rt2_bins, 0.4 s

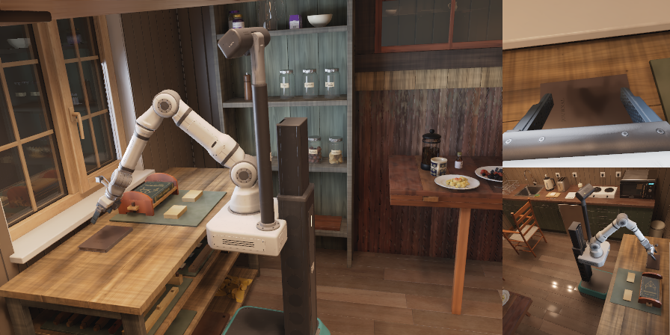R 679 153 116, 61 1 -79, 2 -100 1, 98. Base. Camera -544 1522 839, 34 -89 -31, -94 -33 -7

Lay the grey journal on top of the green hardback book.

0 130 135 121 129 133 133 27 128 128 128
